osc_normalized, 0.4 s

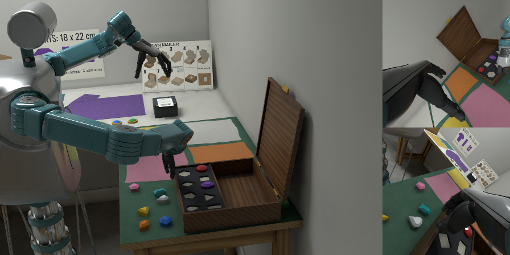R 460 -120 105, 0 0 -100, -7 100 0, 27, tips 15 26 124, 21 68 126, 4 68 125. L 460 119 395, 0 0 -100, -97 24 0, 96, tips 15 12 123, 21 -106 124, 4 -106 125. Base. Camera 233 -1500 899, 20 89 -41, 97 -24 -5

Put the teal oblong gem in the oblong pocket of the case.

[-0.212, 0.129, -0.137, -0.002, 0.002, 0.062, 0.42, 0.000, 0.000, 0.000, 0.000, 0.000, 0.000, 0.000, 0.000, 0.000, 0.000, 0.000, 0.000, 0.000, 0.000, 0.000, -1.00, 0.000, 0.000, 0.000, 0.000, 0.000, 0.000, 0.000, 0.000, 0.000, 0.000, 0.000, 0.000]
